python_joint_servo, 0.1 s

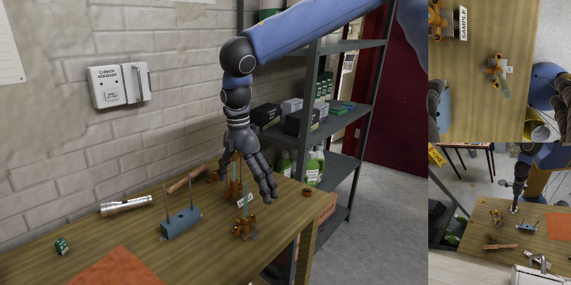R joints -17 122 11 131 -68 20 -22, 496 -496 1010, -9 -2 -100, -95 29 8, 152, tips 0 -92 176, 15 90 178, -15 90 178. Torso joints 654. Base. Camera 250 100 1415, 46 -80 -39, -87 -48 -3
arm.servo_j([-0.303, 2.130, 0.197, 2.278, -1.182, 0.352, -0.378])
arm.gripper.move(0.152)
arm.move_thumb(0.000, -0.092, 0.176)
arm.move_index(0.015, 0.090, 0.178)
arm.move_middle(-0.015, 0.090, 0.178)
torso.move(0.654)
base.move(0.000, 0.000, 0.000)

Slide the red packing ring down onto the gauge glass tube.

arm.servo_j([-0.297, 2.131, 0.197, 2.278, -1.185, 0.358, -0.380])
arm.move_thumb(0.000, -0.089, 0.176)
arm.move_index(0.015, 0.087, 0.178)
arm.move_middle(-0.015, 0.088, 0.178)
